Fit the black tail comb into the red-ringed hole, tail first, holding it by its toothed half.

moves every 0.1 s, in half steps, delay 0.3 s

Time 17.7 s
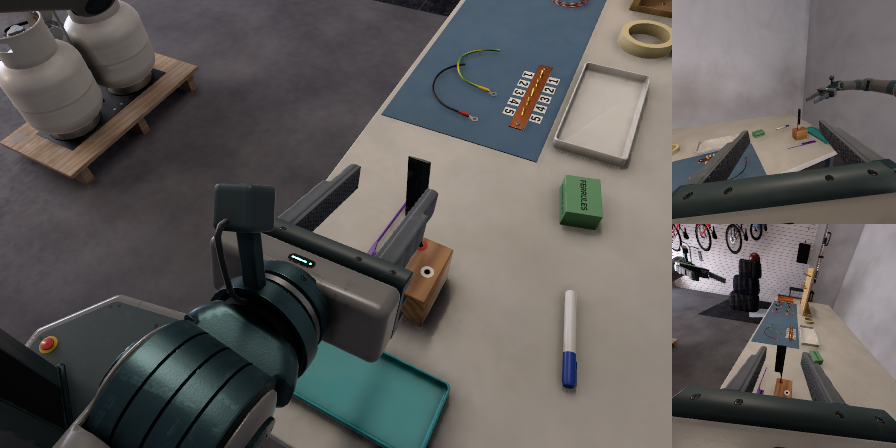C552 R509585323543535583589500454064e428558199 L474576458553507416417483446128e368609486

hold
hold
hold
hold
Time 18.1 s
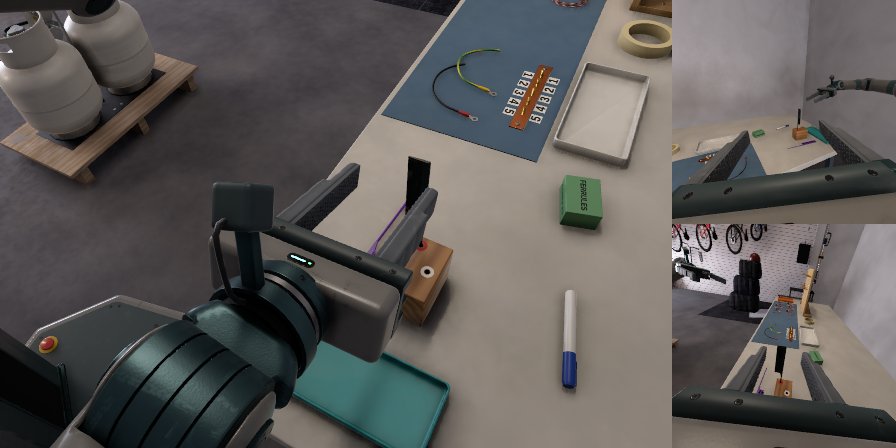C552 R509585323543535584589500454064e428558198 L474576457553507416417483446128e368609486

hold
hold
hold
hold
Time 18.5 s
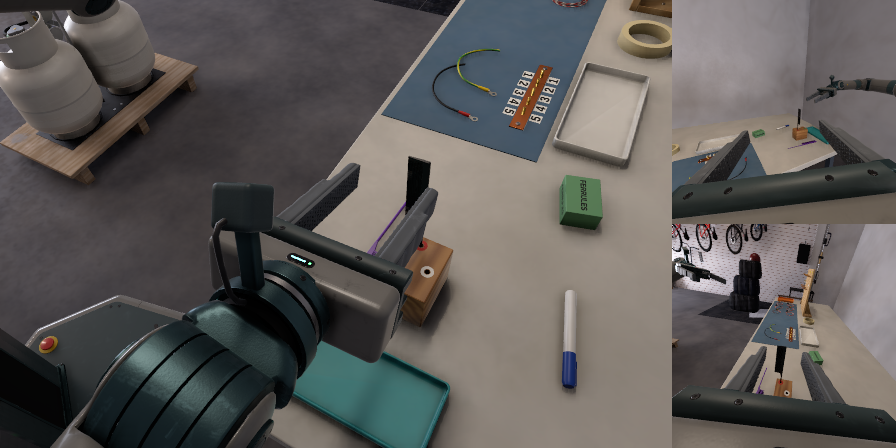C552 R509585323543534584589500454064e428558198 L474576457553507416417483446128e368609486

done
